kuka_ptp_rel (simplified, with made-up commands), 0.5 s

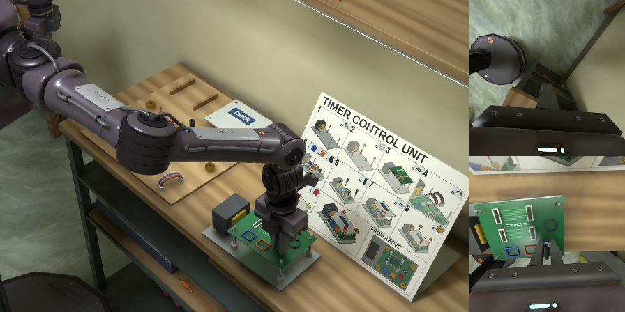R joints 95 98 -117 75 -68 4 74, 283 -662 86, 1 -1 -100, -11 -99 1, 12. L joints 109 49 -128 107 -64 6 -108, 454 250 137, 0 -1 -100, 96 29 0, 0. Torso joints 762. Base. Camera -636 -1239 1307, 59 45 -66, 61 -80 0

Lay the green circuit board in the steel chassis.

R: PTP_REL {A1 -1.38, A2 -1.37, A3 -2.22, A4 -0.81, A5 3.31, A6 1.46, A7 0.99}
R: GRIP(0.0)
L: PTP_REL {A1 -0.02, A2 -0.06, A3 0.01, A4 -0.07, A5 0.00, A6 0.04, A7 0.00}
L: GRIP(0.1)
